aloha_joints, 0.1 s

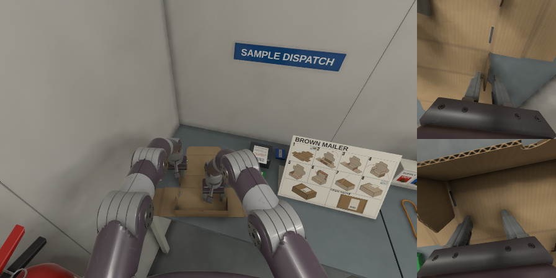R joints -23 80 -4 71 0 33 20, 513 3 15, 0 0 -100, -4 100 0, 65. L joints -1 74 14 44 1 42 3, 616 175 52, 10 -1 -100, -3 100 -1, 27. Torso joints 773. Base. Camera 20 4 873, 72 3 -69, 4 -100 0
[-0.023, 1.288, 0.252, 0.773, 0.011, 0.732, 0.045, 0.29, -0.398, 1.397, -0.064, 1.241, 0.002, 0.571, 0.356, 0.69, 0.773, 0.000, 0.000, 0.000]

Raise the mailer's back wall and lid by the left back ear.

[-0.023, 1.365, 0.227, 0.715, 0.011, 0.731, 0.045, 0.27, -0.399, 1.438, -0.065, 1.205, -0.005, 0.574, 0.361, 0.70, 0.772, 0.000, 0.000, 0.000]
